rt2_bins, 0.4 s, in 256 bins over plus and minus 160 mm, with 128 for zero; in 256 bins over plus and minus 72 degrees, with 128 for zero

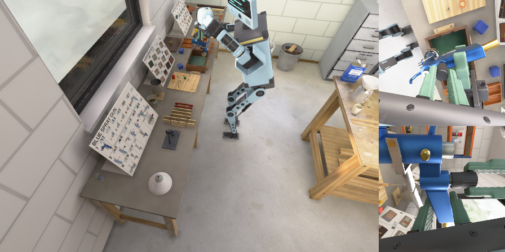R 492 -47 1097, 9 99 5, -25 -3 97, 28. L 450 -56 1139, 0 0 -100, 85 -53 0, 20. Base. Camera 255 1608 2079, 10 -60 -79, -98 -18 1

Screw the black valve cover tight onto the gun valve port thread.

0 128 128 128 128 128 128 254 128 128 128 128 128 46 255 128 128 128
